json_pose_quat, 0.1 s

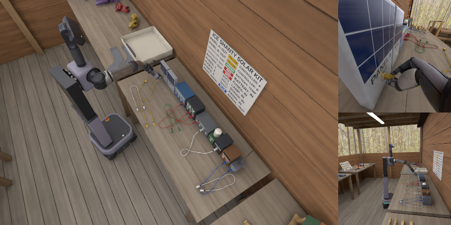R 623 -226 849, 64 -25 -73, -37 -93 0, 1, tips 12 30 104, 13 50 106, 6 38 53, -8 36 47. Base. Camera -269 -1168 2340, 38 35 -86, 70 -72 1
{"arm": {"position": [0.623, -0.226, 0.849], "rotation": [0.069, 0.914, -0.174, 0.361], "gripper": 0.001, "thumb": [0.012, 0.030, 0.104], "index": [0.013, 0.050, 0.106], "middle": [0.006, 0.038, 0.053], "ring": [-0.008, 0.036, 0.047]}, "base": [0.000, 0.000, 0.000]}

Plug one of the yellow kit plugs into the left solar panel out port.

{"arm": {"position": [0.621, -0.226, 0.849], "rotation": [0.069, 0.913, -0.174, 0.362], "gripper": 0.000, "thumb": [0.011, 0.030, 0.104], "index": [0.013, 0.051, 0.106], "ring": [-0.008, 0.035, 0.048]}}
